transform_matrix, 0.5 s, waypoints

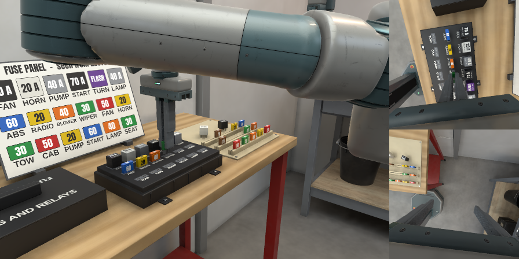R 412 -440 1155, 0 0 -100, 0 -100 0, 128. L 501 252 939, 0 0 -100, 100 3 0, 7. Base. Camera -34 766 1212, 62 -72 -31, -76 -65 1
right matrix: 1.000 0.000 -0.002 0.412 0.000 -1.000 0.002 -0.440 -0.002 -0.002 -1.000 1.155; gripper: 0.128
left matrix: -0.027 1.000 -0.001 0.501 1.000 0.027 0.002 0.252 0.002 -0.001 -1.000 0.939; gripper: 0.007
base: 0.000 0.000 0.000

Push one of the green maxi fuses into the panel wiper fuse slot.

right matrix: 1.000 0.000 -0.003 0.412 0.000 -1.000 0.001 -0.440 -0.003 -0.001 -1.000 1.155
left matrix: -0.027 1.000 -0.002 0.501 1.000 0.027 0.002 0.251 0.002 -0.002 -1.000 0.923; gripper: 0.000
